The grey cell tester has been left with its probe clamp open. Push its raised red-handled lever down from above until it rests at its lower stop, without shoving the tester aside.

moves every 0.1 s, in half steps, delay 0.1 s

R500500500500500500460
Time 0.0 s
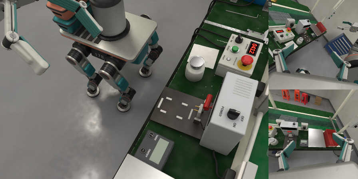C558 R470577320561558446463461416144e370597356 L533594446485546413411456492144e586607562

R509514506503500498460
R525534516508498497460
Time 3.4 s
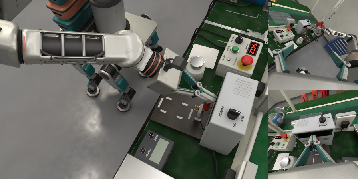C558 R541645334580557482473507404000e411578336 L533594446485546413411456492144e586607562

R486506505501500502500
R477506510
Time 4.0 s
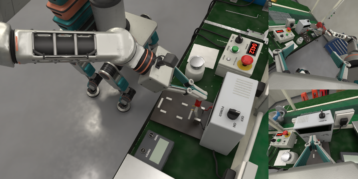C558 R533647337579559482472507404000e403582338 L533594447485546413411456492144e586607562

R420554537503500508500
R425566536502500509500
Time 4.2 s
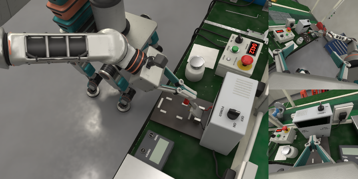C558 R526651340577561482472507404000e396587340 L533594446485546413411456492144e586607562

R440574530
R460570520502500506500
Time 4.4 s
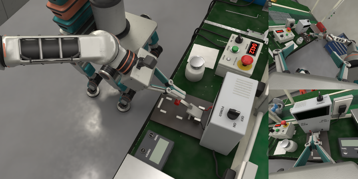C558 R520657343576563482472507404000e392590341 L533594447485546413411456492144e586607562

R477552512
R488536507502500503500
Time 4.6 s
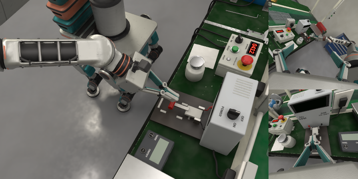C558 R518663344575564483472507404000e391591342 L533594446485546413411456492144e586607562

hold
hold
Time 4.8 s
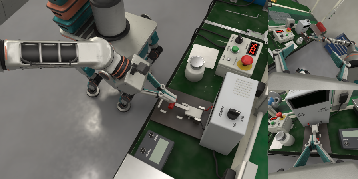C558 R517664345575564483472507404000e392591341 L533594446485546413410456492144e586607562

hold
R490486500500500503540
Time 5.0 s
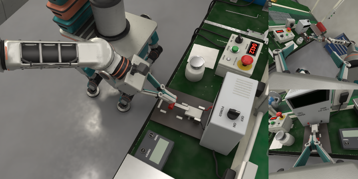C558 R517665345575564483472507404000e392590341 L533594447485546413411456492144e586607562

R478468501498500501540
R464444499500500500540
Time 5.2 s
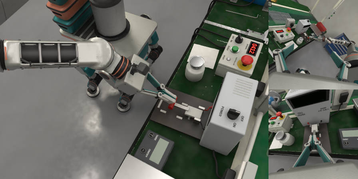C558 R516663345574565483472507404021e389592343 L533594446485546413411456492144e586607562

R459430498502500499540e422562553
R457422492500500500540
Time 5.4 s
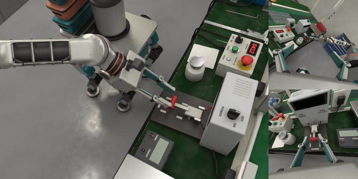C558 R512657345575564483472507404055e381598347 L533594447485546413411456492144e586607562

R457424490500500500540
R463436488500500500540
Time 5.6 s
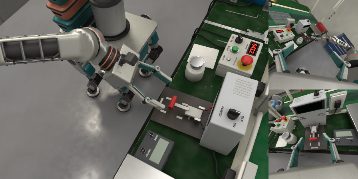C558 R509650344575564483472507404094e376602352 L533594446485546413411456492144e586607562

R473452488500500500540
R487474492500500500535
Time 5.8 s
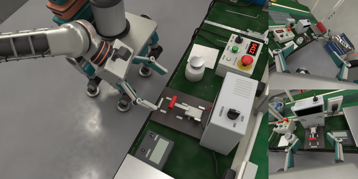C558 R506645343575564483472507404132e373604355 L533594447485546413411456492144e586607562

hold
hold
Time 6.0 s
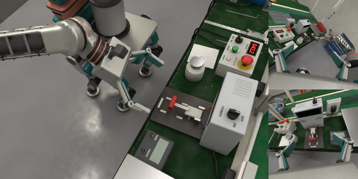C558 R505644342575564483472507404144e372604355 L533594446485546413411456492144e586607562

hold
R499500498
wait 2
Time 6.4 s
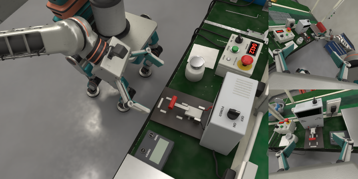C558 R505644342575564483472507404144e372604355 L533594446485546413411456492144e586607562

R500500500
hold
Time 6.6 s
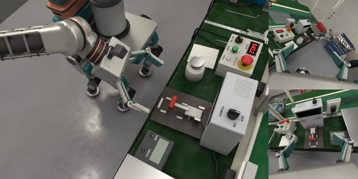C558 R505644342575564483472507404144e372604356 L533594446485546413411456492144e586607562

hold
hold
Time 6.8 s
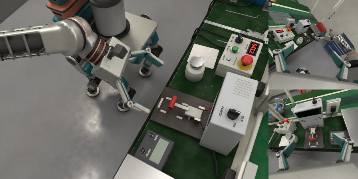C558 R505644342575564483472507404144e372604355 L533594446485546413411456492144e586607562

hold
hold
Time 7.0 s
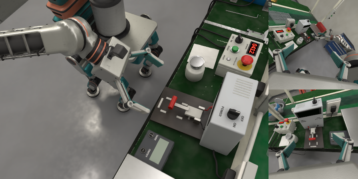C558 R505644342575564483472507404144e372604355 L533594446485546413411456492144e586607562

hold
hold
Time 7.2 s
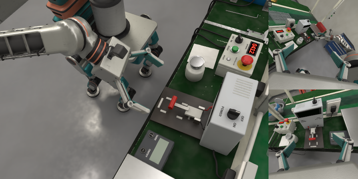C558 R505644342575564483472507404144e372604355 L533594446485546413411456492144e586607562

done
